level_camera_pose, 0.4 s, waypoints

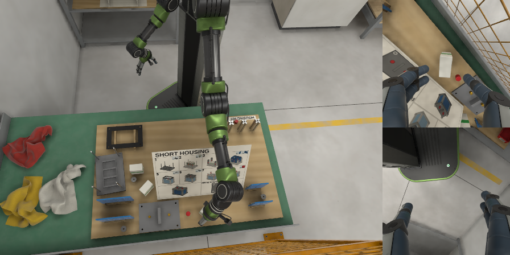R -214 1398 1082, 0 100 0, -76 0 -65, 126, tips 0 -75 146, 12 74 147, -12 74 147. L 148 1100 99, 0 100 1, -66 1 -75, 65, tips 0 41 146, 12 -41 147, -12 -41 147. Base. Camera 2075, 6 91 41, 100 -7 0
R446850520500600500424500435126t500500500i500500500m500500500 L537775275500600501434501425065t500500500i500500500m500500500 B500500500

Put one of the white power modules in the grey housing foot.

L537781275500600500435500424060t500497499i500502500m500502500
